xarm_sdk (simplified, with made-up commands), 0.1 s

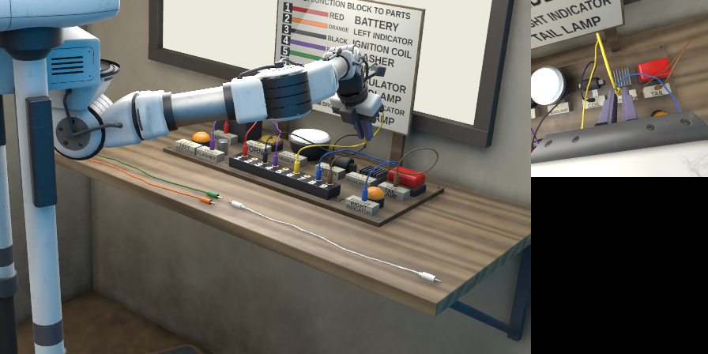R 940 79 141, 50 19 -85, 36 -93 0, 10. Base. Camera -218 -1372 727, 49 80 -36, 86 -51 5
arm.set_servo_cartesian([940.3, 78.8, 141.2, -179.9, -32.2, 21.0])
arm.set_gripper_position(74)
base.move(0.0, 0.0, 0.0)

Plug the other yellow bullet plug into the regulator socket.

arm.set_servo_cartesian([939.7, 78.2, 98.3, -180.0, -33.2, 20.4])
arm.set_gripper_position(1)
base.move(0.1, 0.0, 0.0)
